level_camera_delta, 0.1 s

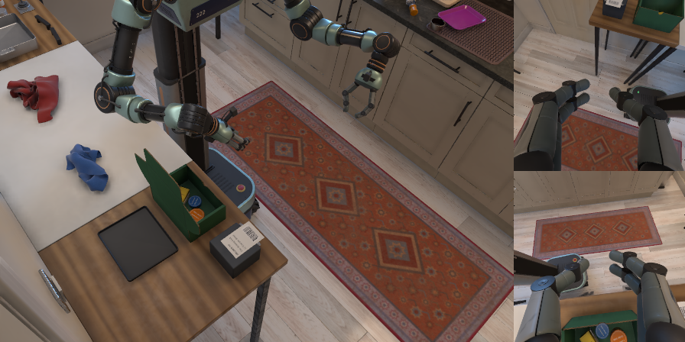R 0 1039 917, 54 74 39, 59 0 -81, 28, tips 0 -23 145, 12 22 146, -12 22 147. L 381 1037 1054, -38 74 -55, -83 0 56, 28, tips 0 23 145, 12 -22 147, -12 -22 147. Base. Camera 1281, 4 80 60, 100 -5 0

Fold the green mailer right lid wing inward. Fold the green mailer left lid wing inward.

R500500500500500500499t500500500i500500500m500500500 L500500500500500500501t500500501i500500500m500500500 B503505488
